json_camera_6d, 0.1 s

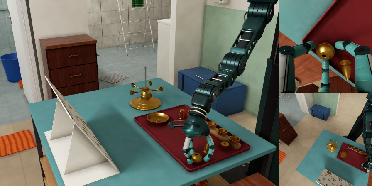R 213 239 1064, 6 98 20, 74 -18 64, 53, tips 0 -35 153, 30 17 152, -30 17 152. Base. Camera 677, -1 -92 -40
{"arm": {"position": [0.213, 0.239, 1.064], "rotation": [-0.665, -0.111, 0.738, 0.744, -0.182, 0.643], "gripper": 0.053, "thumb": [0.000, -0.035, 0.153], "index": [0.030, 0.017, 0.152], "middle": [-0.030, 0.017, 0.152]}, "base": [0.000, 0.000, 0.000]}

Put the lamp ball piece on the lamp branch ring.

{"arm": {"position": [0.213, 0.239, 1.064], "rotation": [-0.665, -0.112, 0.739, 0.744, -0.181, 0.643], "gripper": 0.054, "thumb": [0.000, -0.036, 0.152], "index": [0.030, 0.017, 0.152], "middle": [-0.030, 0.017, 0.152]}, "base": [0.000, 0.000, 0.000]}
